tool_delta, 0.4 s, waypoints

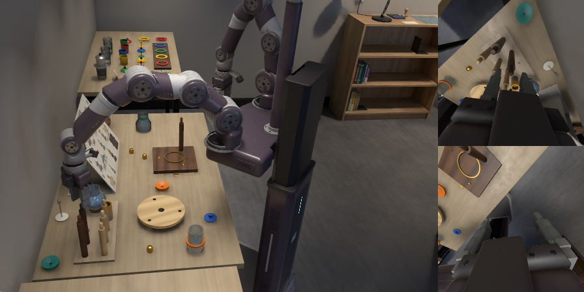R 59 811 1712, 0 100 0, 46 0 89, 94. L -406 897 1086, 1 100 0, -81 1 59, 42. Base. Camera 1103, 3 52 85, 100 -6 0

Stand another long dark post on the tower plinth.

R500499500 L501501573499500500500 B500500500
